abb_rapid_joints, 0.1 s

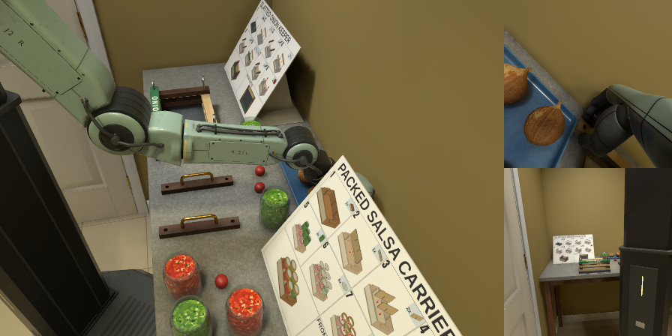R joints -29 23 60 -6 -41 -10, 669 318 25, 19 -13 -97, 78 62 7, 20, tips 19 36 148, 31 75 150, 9 75 150, -13 50 70. Torso joints 828. Base. Camera 674 -303 711, -28 68 -68, 91 40 2
MoveAbsJ [-28.9,22.9,60.1,-5.5,-40.6,-10.2], vmax, fine, tool0;
g_MoveTo 19.9;
Set_thumb [18.8,36.0,148.2];
Set_index [30.7,74.8,149.8];
Set_middle [8.6,75.3,149.6];
Set_ring [-13.5,49.5,70.2];
Set_torso [828.2];
Set_base [0.0,0.0,0.0];

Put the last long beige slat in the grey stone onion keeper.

MoveAbsJ [-29.0,22.4,63.6,-5.2,-43.6,-10.7], vmax, fine, tool0;
g_MoveTo 5.2;
Set_thumb [20.8,52.0,144.2];
Set_index [29.7,66.8,147.8];
Set_middle [7.6,67.3,146.6];
Set_ring [-13.5,50.3,68.1];
Set_base [0.2,0.0,0.0];
